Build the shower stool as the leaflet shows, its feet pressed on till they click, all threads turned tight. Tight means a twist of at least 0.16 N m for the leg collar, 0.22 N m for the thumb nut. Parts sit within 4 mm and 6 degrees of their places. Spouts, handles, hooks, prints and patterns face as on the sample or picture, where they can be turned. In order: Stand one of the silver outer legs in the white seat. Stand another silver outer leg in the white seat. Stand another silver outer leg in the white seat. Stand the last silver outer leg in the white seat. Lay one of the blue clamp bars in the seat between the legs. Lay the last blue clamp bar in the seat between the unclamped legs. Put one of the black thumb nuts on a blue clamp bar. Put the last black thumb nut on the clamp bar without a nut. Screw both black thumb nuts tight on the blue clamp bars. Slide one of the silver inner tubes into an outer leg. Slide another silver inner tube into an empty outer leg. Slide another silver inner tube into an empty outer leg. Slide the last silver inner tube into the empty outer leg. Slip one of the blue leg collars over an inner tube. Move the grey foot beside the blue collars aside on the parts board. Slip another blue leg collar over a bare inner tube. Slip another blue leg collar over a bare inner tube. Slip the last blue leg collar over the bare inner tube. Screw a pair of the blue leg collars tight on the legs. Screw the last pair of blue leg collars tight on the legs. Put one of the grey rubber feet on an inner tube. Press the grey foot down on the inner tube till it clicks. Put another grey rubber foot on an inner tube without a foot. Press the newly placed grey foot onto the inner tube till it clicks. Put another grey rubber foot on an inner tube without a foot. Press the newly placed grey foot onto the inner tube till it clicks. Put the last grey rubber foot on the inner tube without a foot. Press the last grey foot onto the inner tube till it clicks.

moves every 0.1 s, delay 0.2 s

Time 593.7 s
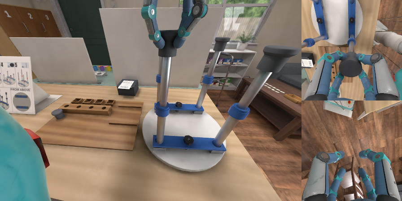C536 R616497211500600500592500538046t500470623i529500623m500529623r471500623e616447139 L509506301500600500566500425029t500520622i522500623m500478623r481500623e447443337 E538536

L499504500i484495493r516495492
L500504500i484495493r516495492
L500505499i484495493r516495492
L500505499i484495492r516495492
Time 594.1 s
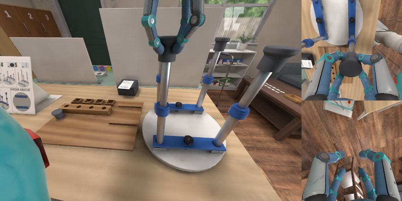C536 R616497211500600500592500538046t500470623i529500623m500529623r471500623e616447139 L509508301500600500566500425029t500520622i522500623m500478623r481500623e447444337 E538536

L499504499t500496499i484495493m501515493r516495493e500499500
L499504500i484495493m501515493r516495493
L500504500i484495493m501516493r516495493
L500504499i484495493m501515493r516495492
